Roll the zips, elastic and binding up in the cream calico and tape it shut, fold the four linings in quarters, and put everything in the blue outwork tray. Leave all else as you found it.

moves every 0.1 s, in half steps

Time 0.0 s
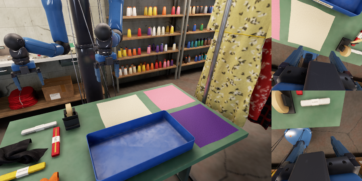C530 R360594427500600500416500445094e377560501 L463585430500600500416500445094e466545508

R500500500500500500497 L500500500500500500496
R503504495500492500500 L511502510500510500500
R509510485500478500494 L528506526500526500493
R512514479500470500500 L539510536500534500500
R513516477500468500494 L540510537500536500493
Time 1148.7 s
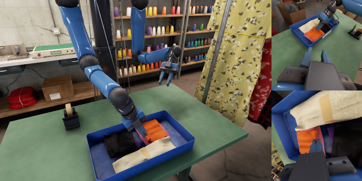C530 R510631375544589504418542462003e438567438 L538596434463558428411500546034e503583529

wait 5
R500500500500500500510
R500500500500500500505
R500498500500500500508
hold
hold
hold
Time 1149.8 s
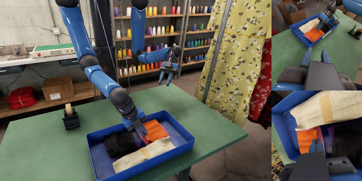C530 R510631375544590504418542462011e438567438 L538596434463558428411500546034e503583529

R498500499500500500506
hold
R500498500500500500506
R500498500
hold
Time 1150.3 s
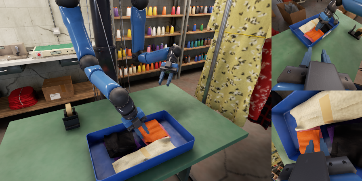C530 R510631375544590504418542462023e438567438 L538596434463558428411500546034e503583529

R494496498497500503500
R490494497496500507500
R487494496495500509500
R485490494495500511500
R485490494494500513500
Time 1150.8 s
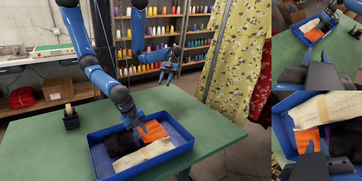C530 R507629374538592500415535461023e438568439 L538596434463558428411500546034e503583529

R488488492494500513500
R489488495495500511500
R491486495495500511503
R494478498497500511500
R498470501497500511505
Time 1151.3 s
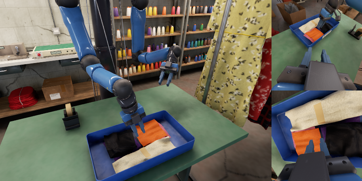C530 R504625373528596496412524459023e440567439 L538596434463558428411500546034e503583529

R498462501495500509500
R497458503496500507506
R499456504498500508500
R499456502498500508505
R501452502496500507500
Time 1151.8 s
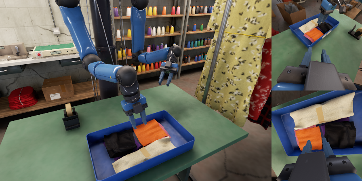C530 R504614374520598492410515458039e442567440 L538596434463558428411500546034e503583529

R503452503496500507506
R505450504498500508500
R503450505498500508500
R503466505
R502486501
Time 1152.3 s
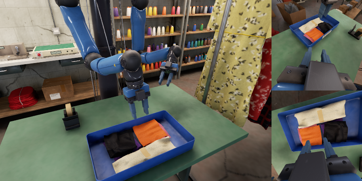C530 R505601375515598489410509458045e445565439 L538596434463558428411500546034e503583529

hold
hold
hold
hold
R486488511496500501510
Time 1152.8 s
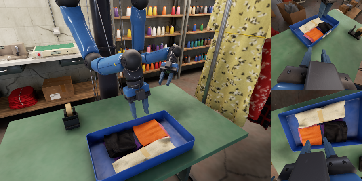C530 R505601375514598489410509458045e446564439 L538596434463558428411500546034e503583529

R473478521493500502520
R469476526493500502500
R470480524491500502530
R472484525491500502500
R472486525491500502524
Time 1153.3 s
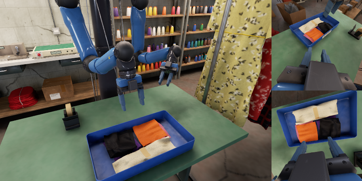C530 R496595381513597481409504458082e440570446 L538596434463558428411500546034e503583529

R472486523491500502500
R472488523492500500509
R472490525494500500500
R474492524493500502500
R485496514
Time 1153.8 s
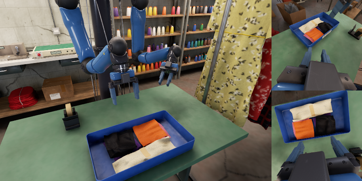C530 R489592388513596474409500457094e434575453 L538596434463558428411500546034e503583529

hold
R500500500
hold
hold
hold
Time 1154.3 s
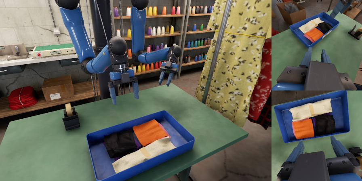C530 R489592388512596474409500458094e434576454 L538596434463558428411500546034e503583529

R477496508496500499500 L495496509500500500511
R456492514493500496500 L494494515500500500521
R447490518491500495500 L490492518
R446488519490500497500 L490490518500500500531
R449490518492502498500 L491492516
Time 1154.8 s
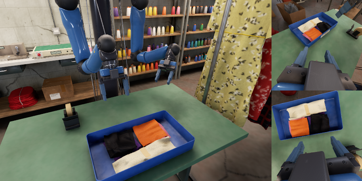C530 R477590392515593467409500458094e426579461 L536594438463558428411500546065e501583531

R449492516493500496500 L493494517500500500515
R449492516491500495500 L493492517
R449490518490500497500 L491492516500500500509
R449490518492500498500 L491492516
R449490518492500498500 L492492519500500500510
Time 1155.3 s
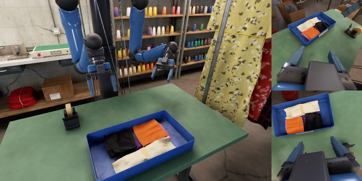C530 R463588397519590460409500458094e416583471 L534592442463559428411500545091e497582534

R449490518493500496500 L493492517
R451492517493500496500 L492494514
R470496510 L495496509
R491498503 L499498504
hold
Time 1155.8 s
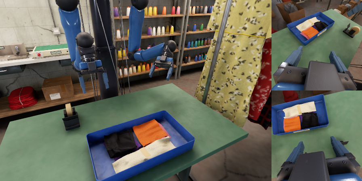C530 R454586400521587456409500458094e410583480 L532591445463559428411500546094e495582535

hold
hold
hold
hold
hold
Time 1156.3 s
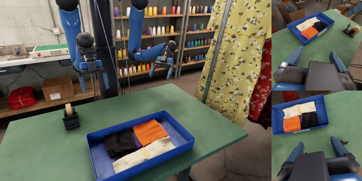C530 R455586400521588456409500458094e410583479 L532591445463559428411500546094e495582535

hold
hold
hold
hold
hold
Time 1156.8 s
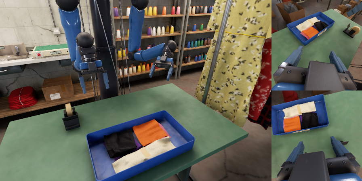C530 R455586399521588456409500458094e410583479 L532591445463559428411500546094e495582535

hold
hold
hold
hold
hold
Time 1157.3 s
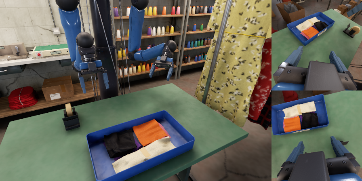C530 R455586399521588456409500458094e410583479 L532591445463559428411500546094e495582535

done
